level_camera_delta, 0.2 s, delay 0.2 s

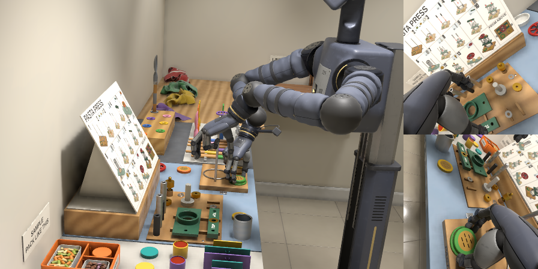R 161 684 1643, -1 100 -1, -65 -1 -76, 47, tips 16 10 124, 25 73 125, 6 72 125, -10 42 56, -22 42 51. L 66 528 1427, 0 100 0, 100 0 -5, 81, tips 15 2 124, 23 -91 125, 6 -96 125, -10 -40 66, -22 -39 60. Base. Camera 1521, 2 31 95, 100 -6 0

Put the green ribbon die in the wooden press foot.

R501481501500500500516t499494500i500512500m500514500r500500503l501498502 L555558487499493501484t500490500i501506500m500508500r500500500l500500500 B500500500
